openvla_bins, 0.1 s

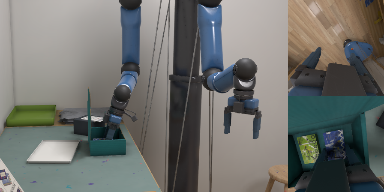R -166 197 1735, -32 94 11, -18 -18 97, 57. L 340 128 1350, -2 98 18, -80 -12 58, 94. Base. Camera 527, 2 -98 -18

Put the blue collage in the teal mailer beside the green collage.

128 128 128 128 128 128 193 128 128 128 128 128 128 255 128 128 128
